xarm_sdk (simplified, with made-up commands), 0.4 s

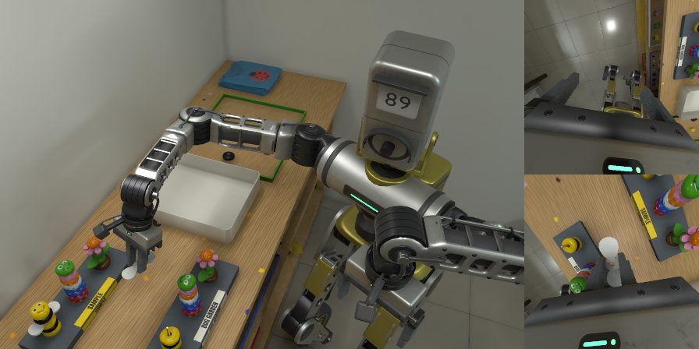R 533 -318 202, 26 4 -97, 16 -99 1, 24. L 359 185 400, 0 0 -100, 0 -100 0, 110. Base. Camera 751 322 1069, -51 -52 -69, -72 70 1
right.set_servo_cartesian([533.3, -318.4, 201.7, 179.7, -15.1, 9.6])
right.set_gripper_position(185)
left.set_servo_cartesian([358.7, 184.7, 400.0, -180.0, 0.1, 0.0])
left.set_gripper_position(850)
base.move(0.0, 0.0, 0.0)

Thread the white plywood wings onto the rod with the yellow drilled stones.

right.set_servo_cartesian([533.5, -317.8, 201.6, 179.6, -15.0, 9.6])
right.set_gripper_position(124)
left.set_servo_cartesian([358.8, 185.1, 399.9, -180.0, 0.0, 0.0])
base.move(0.0, 0.0, -7.0)
